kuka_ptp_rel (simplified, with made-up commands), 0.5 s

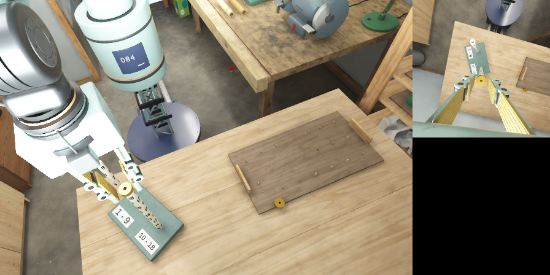R joints 7 38 101 0 41 166, 802 -92 324, 0 0 -100, -12 99 0, 40. Torso joints 240. Camera 1100 46 805, -57 12 -81, 36 93 -12

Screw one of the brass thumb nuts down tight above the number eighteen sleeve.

PTP_REL {A1 0.00, A2 0.10, A3 0.13, A4 -0.02, A5 -0.31, A6 -34.22}
